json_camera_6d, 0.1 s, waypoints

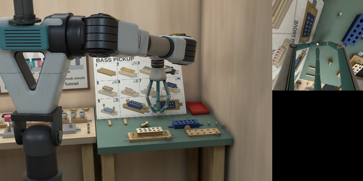R 101 89 1927, 3 96 27, -5 27 -96, 17, tips 0 -15 200, 13 8 200, -13 7 199. Base. Camera 653, -3 -96 -27
{"arm": {"position": [0.101, 0.089, 1.927], "rotation": [0.998, -0.011, -0.056, -0.051, 0.270, -0.961], "gripper": 0.017, "thumb": [0.000, -0.015, 0.200], "index": [0.013, 0.008, 0.200], "middle": [-0.013, 0.007, 0.199]}, "base": [0.000, 0.000, 0.000]}

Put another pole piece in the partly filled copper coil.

{"arm": {"position": [0.102, 0.106, 1.932], "rotation": [0.998, -0.014, -0.053, -0.048, 0.267, -0.963], "gripper": 0.017, "thumb": [0.000, -0.015, 0.200], "index": [0.013, 0.008, 0.200], "middle": [-0.013, 0.007, 0.199]}, "base": [0.000, 0.000, 0.000]}
